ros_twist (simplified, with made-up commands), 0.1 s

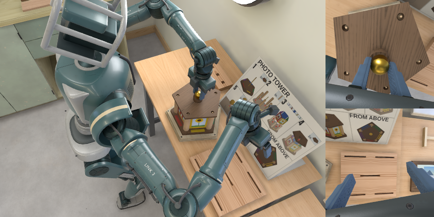R 444 -411 268, 34 -15 -93, 24 -94 24, 96. L 401 -105 197, 0 0 -100, 21 -98 0, 32. Base. Camera 24 -649 1052, 20 52 -83, 93 -38 -1

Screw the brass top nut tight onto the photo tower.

right_twist: {linear: {x: 0.000, y: 0.000, z: 0.000}, angular: {x: 0.00, y: 0.00, z: 0.00}}
right_gripper: {position: 0.096}
left_twist: {linear: {x: 0.000, y: 0.000, z: 0.000}, angular: {x: 0.01, y: -0.01, z: -2.09}}
left_gripper: {position: 0.022}
cmd_vel: {linear: {x: 0.000, y: 0.000}, angular: {z: 0.00}}
